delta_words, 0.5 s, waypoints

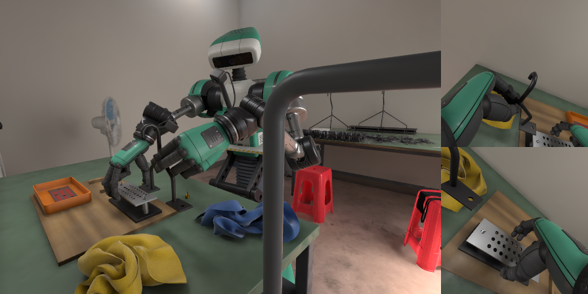R -248 230 565, -1 100 1, -71 0 -71, 65, tips 15 7 125, 24 86 126, 6 86 125, -10 42 58, -22 41 53. L -123 117 421, -81 52 28, 32 -1 95, 0, tips 14 -41 124, 23 -48 125, 6 -48 125, -10 -43 56, -22 -42 51. Base. Camera 286, -1 21 98, 100 4 0

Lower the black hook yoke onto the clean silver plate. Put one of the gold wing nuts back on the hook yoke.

R up 29 away 6 open 25t500487500i500513500m500513500r500499506l501498506 L up 1t502488496i498507497m499506497r500500500l501500501 B500500500
